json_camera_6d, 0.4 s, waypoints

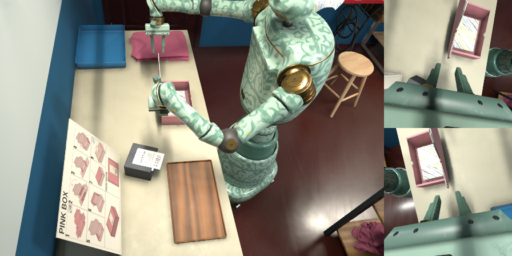R -163 -375 1434, -1 88 47, -99 5 -13, 36. L -119 -73 1210, -12 20 97, 99 -5 13, 36. Base. Camera 1123, 10 -60 -79
{"right": {"position": [-0.163, -0.375, 1.434], "rotation": [0.141, 0.466, -0.873, -0.990, 0.054, -0.130], "gripper": 0.036}, "left": {"position": [-0.119, -0.073, 1.210], "rotation": [-0.081, -0.977, 0.195, 0.989, -0.055, 0.134], "gripper": 0.036}, "base": [0.000, 0.000, 0.000]}

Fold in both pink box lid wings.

{"right": {"position": [-0.163, -0.360, 1.435], "rotation": [0.139, 0.467, -0.873, -0.990, 0.053, -0.130], "gripper": 0.030}, "left": {"position": [-0.121, -0.077, 1.225], "rotation": [-0.080, -0.976, 0.202, 0.989, -0.052, 0.140], "gripper": 0.025}, "base": [0.000, 0.000, 0.000]}
